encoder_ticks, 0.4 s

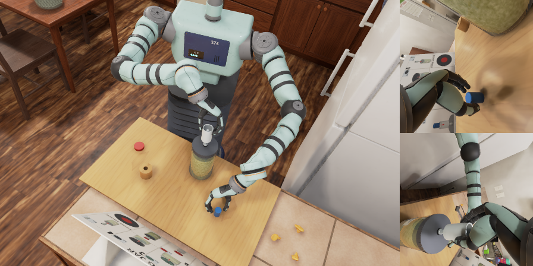R joints 85 23 -48 88 97 -85 5, 483 109 1176, 36 2 -93, 0 100 2, 27, tips 10 17 104, 19 55 105, 3 57 105. L joints 68 47 -65 62 113 -50 -50, 644 207 961, 35 11 -93, -29 96 1, 36, tips 13 -15 105, 18 -64 105, 3 -64 105. Torso joints 318. Base. Camera 1126 164 1930, -63 -8 -77, -24 97 10
3014,2306,1504,3051,3156,1079,2110,27,10,17,104,19,55,105,3,57,105,2816,2580,1304,2750,3334,1484,1475,36,13,-15,105,18,-64,105,3,-64,105,318,0,0,2048

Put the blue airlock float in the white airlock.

3020,2307,1505,3044,3166,1074,2109,12,15,45,96,17,37,99,4,47,101,2818,2581,1303,2752,3333,1484,1477,36,13,-15,105,17,-63,105,3,-64,105,318,0,0,2048
